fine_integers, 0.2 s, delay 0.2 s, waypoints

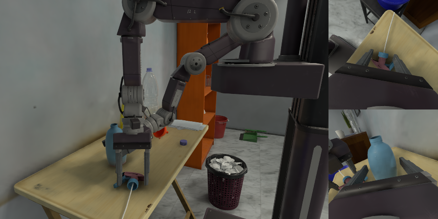R 480 265 67, 41 88 -25, 91 -42 0, 110. L 337 350 27, -14 30 -94, 91 42 0, 69. Camera 32 766 388, 41 -87 -27, -91 -42 -1
47979,26501,6729,-17462,-11147,-13473,10960,33714,35015,2697,-15256,-24003,-2680,6887

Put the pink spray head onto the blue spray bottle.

48072,26766,6529,-17508,-11149,-13461,10960,33488,35372,1722,-15195,-23985,-2569,5487
